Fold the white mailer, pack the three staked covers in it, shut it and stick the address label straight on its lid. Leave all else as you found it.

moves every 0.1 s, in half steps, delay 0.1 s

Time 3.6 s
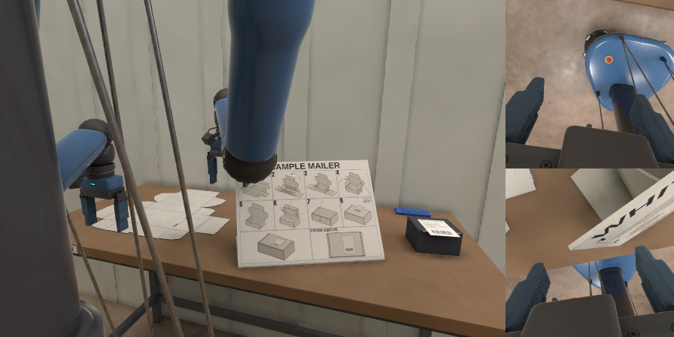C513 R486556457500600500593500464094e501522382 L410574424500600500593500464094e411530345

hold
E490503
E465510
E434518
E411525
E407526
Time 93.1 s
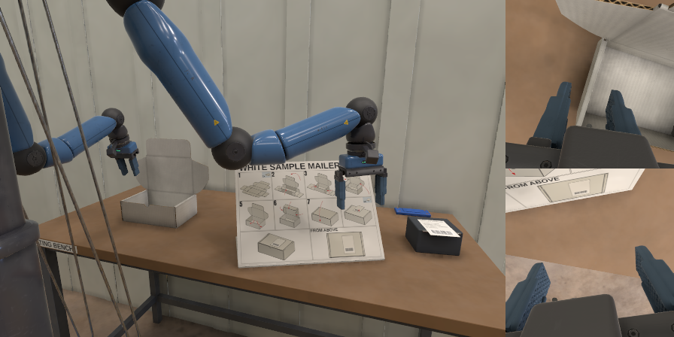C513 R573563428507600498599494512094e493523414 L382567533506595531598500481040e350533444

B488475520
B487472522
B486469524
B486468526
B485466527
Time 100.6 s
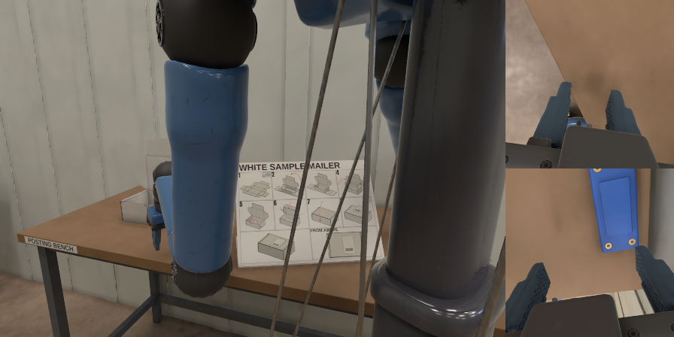C513 R671590516499600500528501596094e620539456 L439598446482595526581500559040e481565361

hold
hold
hold
hold
hold
R498500499
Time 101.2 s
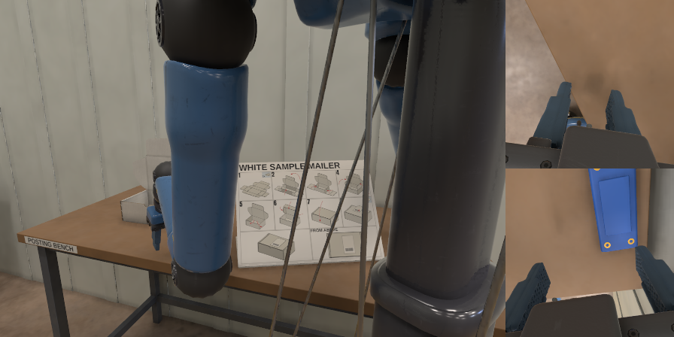C513 R671590516500600500528500596094e619539456 L439599446482595526581500559040e481565361

hold
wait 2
R486520519
R471540535
R466548542
R468546539502502501500
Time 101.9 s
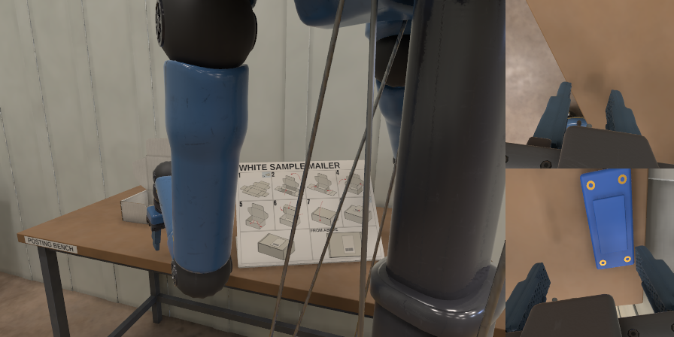C513 R667596521500600500528500596094e618538458 L439598446482595526581500559040e481565361

R479540524
R493534510
R499530502501500498500
R500528500
R500518500
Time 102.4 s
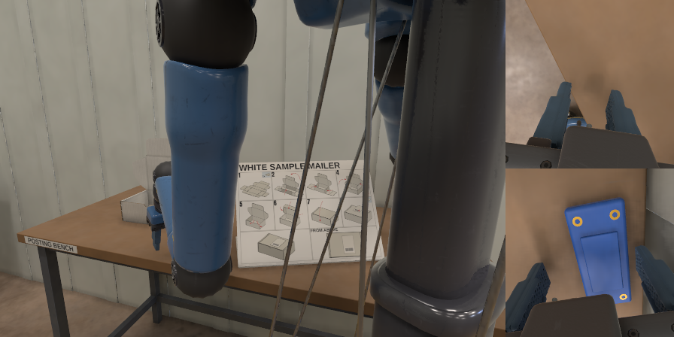C513 R663607526500600500529500596094e617535462 L439598446482595526581500559040e481565361

hold
hold
R501498498500500500460
R501498498500500500460
R500500500500500500460
R500500500
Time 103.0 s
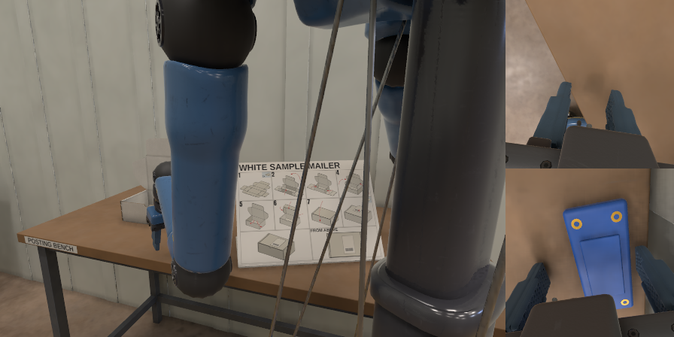C513 R663608526500600500529500596088e617535462 L439599446482595526581500559040e481565361

R500500500500500500460
hold
hold
hold
R500494497
R495466484
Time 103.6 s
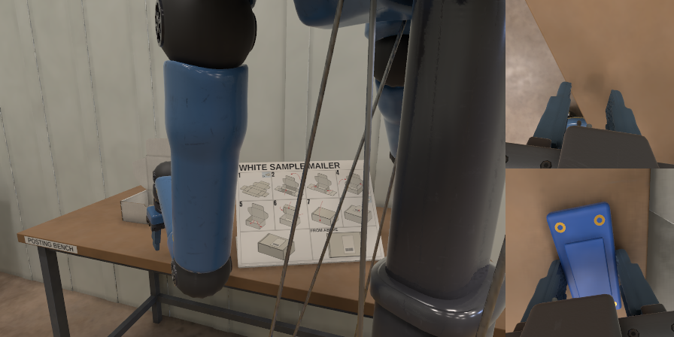C513 R663608526500600500529500596054e617535462 L439599446482595526581500559040e481565361

R491434468
R487420460
R489424462
R492454477
R498484493
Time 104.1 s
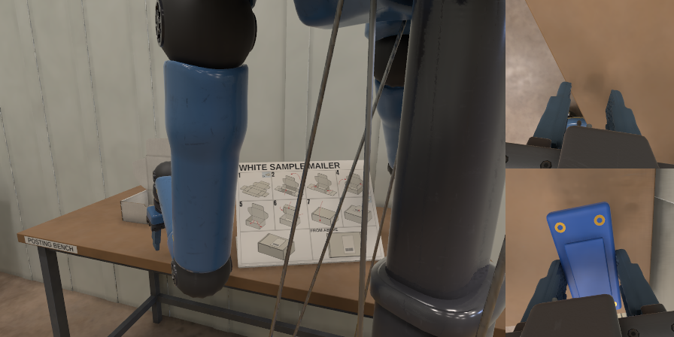C513 R661592518500600501529499596054e613544454 L439599446482595526581500559040e481565361

hold
hold
hold
R500490497e500492500 L500492497e500492500
R500476497e500478500 L500478497e500478500
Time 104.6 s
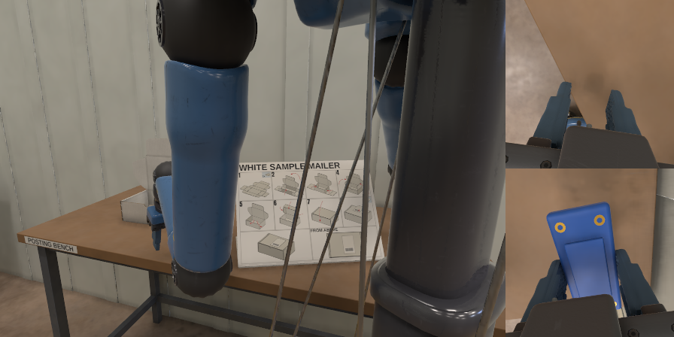C513 R660591518500600500529500596054e613544454 L439599446482595526581500559040e481565361

R500462500e500464500 L500462500e500464500
R500452500e502458501 L500452500e499458502
R500448500e502458501 L500448500e499458502
R500452500e502458501 L500452500e499460502
R500458500e500460500 L500458500e500460500
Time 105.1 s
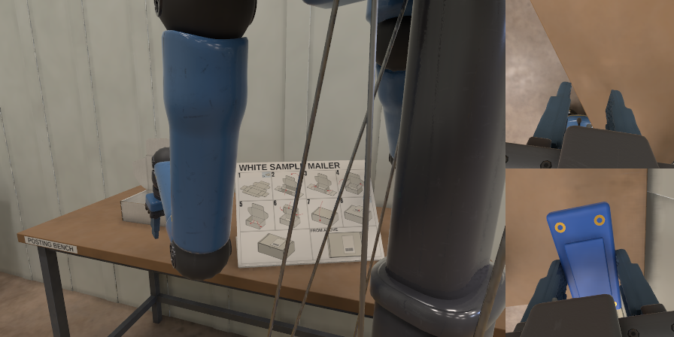C513 R660579518500600500529500596054e614532454 L439587446482595526581500559040e481554361

R498460499e500460500 L500462500e501460498
R498460499e500460500 L498462499e501460498
R500458500e500460500 L500460497e500460500
R500460500e500460500 L501460498e500460500
R500464500e500460500 L500464500e501460498
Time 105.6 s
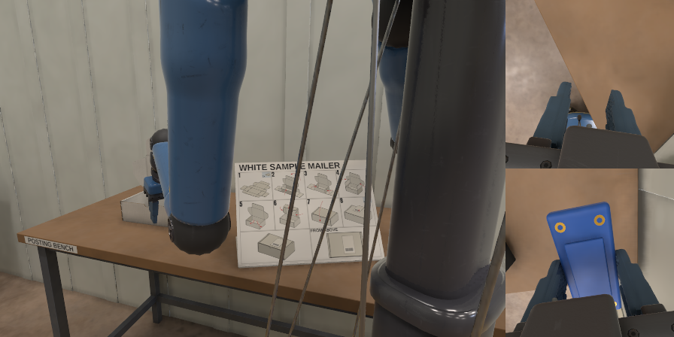C513 R660568518500600500529500596054e613521454 L439576446482595526581500559040e481542361

R500474500e498464499 L500476500e502462497
L500490500
hold
hold
hold
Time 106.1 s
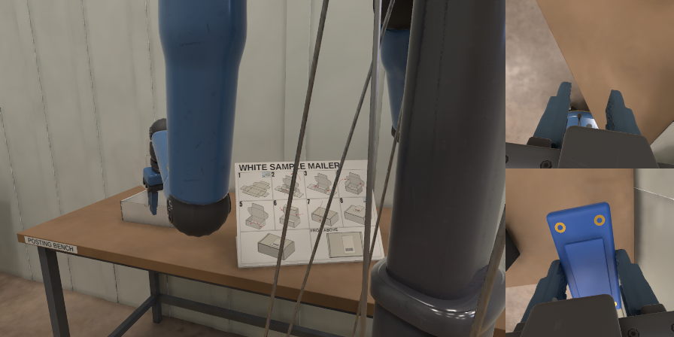C513 R660564518500600500529500596054e613517454 L439572446482595526581500559040e481538361

hold
hold
B502502499
B505506497
R498498499 B509510495
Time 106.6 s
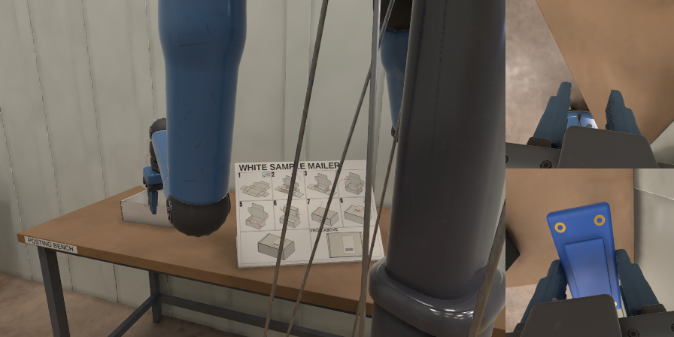C513 R660564517500600500529500596054e612517454 L438571446481595526581500558040e480538361

B512513493
B516517491
B519521488
B522524486
B525527485
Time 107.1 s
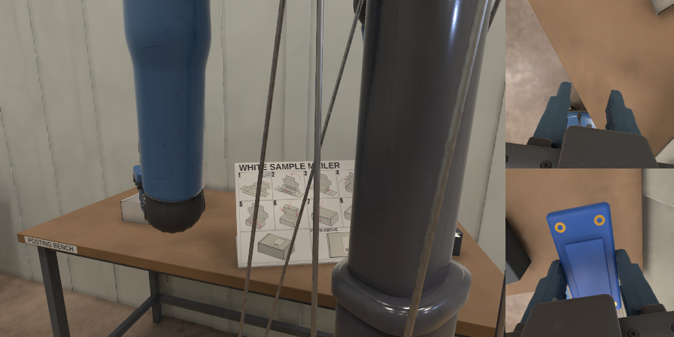C513 R652563514500600500533500594054e602517453 L428571452483595527583500555040e466538365

B527530484
B529532482
B532535481
B535537480
B536539479
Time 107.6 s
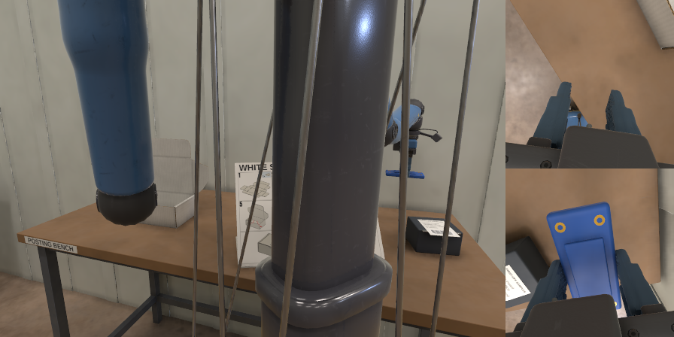C513 R640563510500600500539500592054e589517452 L412571462484595528587500550040e448538372

B537540477
B539542477
B540543476
B540543476
B540543476
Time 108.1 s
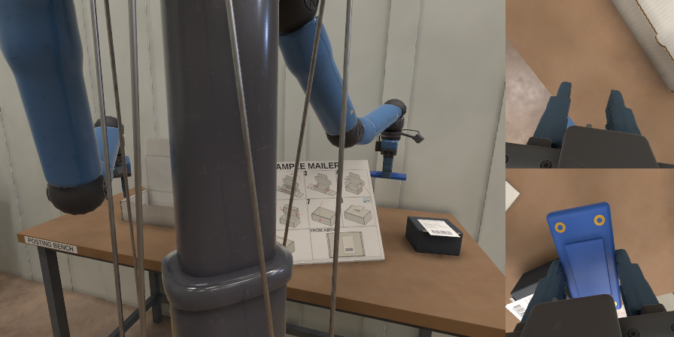C513 R622563506500600500547500588054e566517453 L391571478487595529591500542040e419538385

B541543476
B540543476
B539543477
B538541477
B537540478
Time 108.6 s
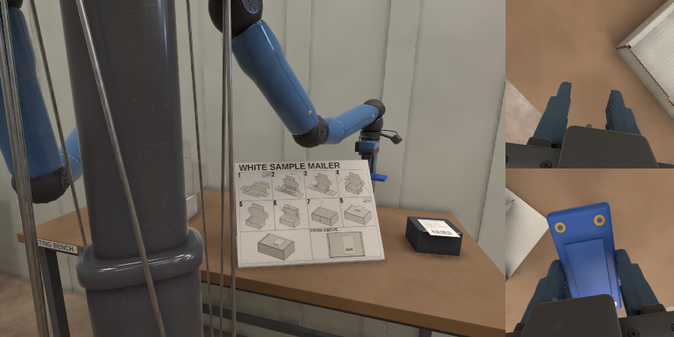C513 R603563503500600500555500584054e543517455 L371572497490595530594500534040e390538401

B536538479
B534536480
B531534481
B529532483
B526528484
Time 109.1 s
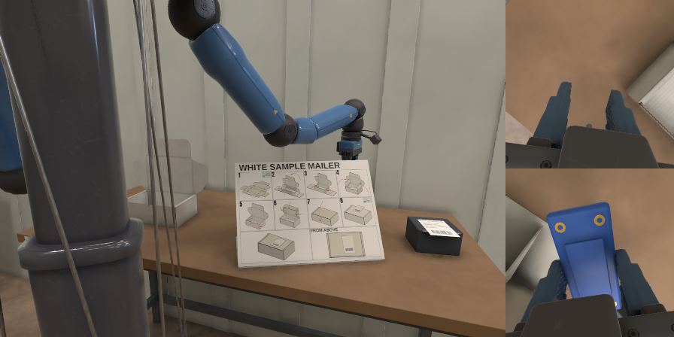C513 R587563503500600500561500579054e523517459 L355572514492595531597500526040e366538418

B523525486
B520523487
B518519489
B514515492
B511512494
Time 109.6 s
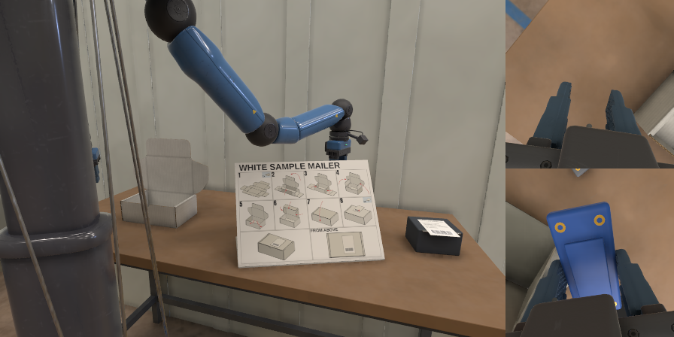C513 R577563502500600500565500576054e510517462 L346572525494595531598500521040e352538429

B507509495
B504504497
hold
hold
hold
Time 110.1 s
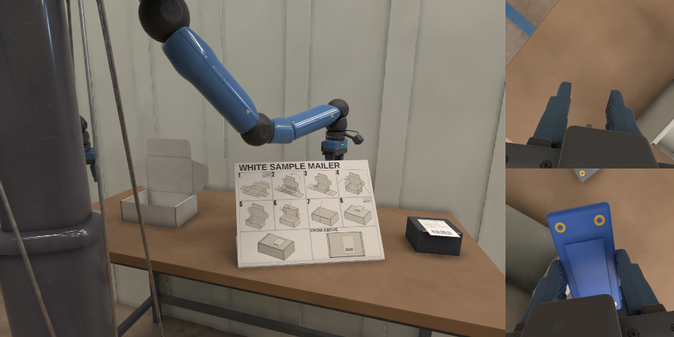C513 R575563502500600500566500575054e506517464 L344572528494595531598500520040e348538433

hold
hold
hold
hold
hold
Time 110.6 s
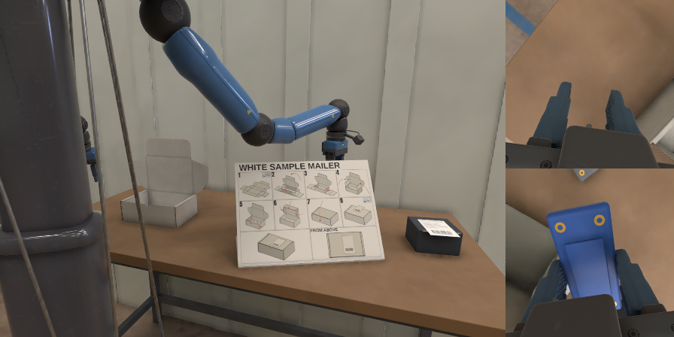C513 R575563502500600500566500575054e506517464 L344572528494595531598500520040e348538433

hold
hold
hold
hold
R481480539503498495500
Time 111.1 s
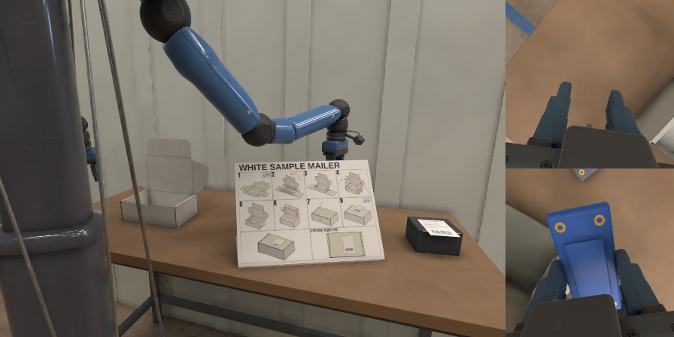C513 R575563502500600500566500575054e506517464 L344571528494595531598500520040e348538433

R462462575507494489500
R449456587507492489500
R445456586507494489500
R442458581509494490500
R438460576510492492500
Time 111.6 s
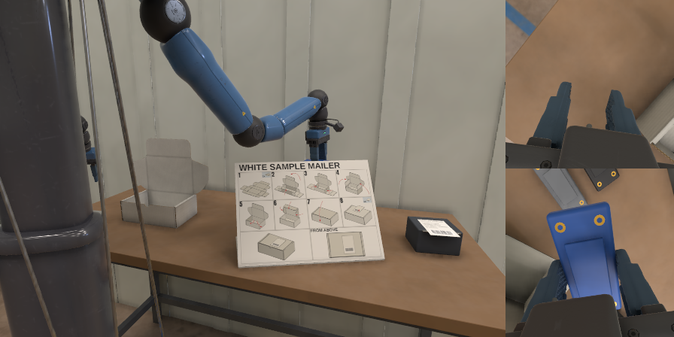C513 R564553522509599506561489578054e500518470 L344572528494595531598500520040e348538433

R432462573510490492500
R429462570510490492500
R425464567510492494500
R420464564512492494500
R414466560512490494500
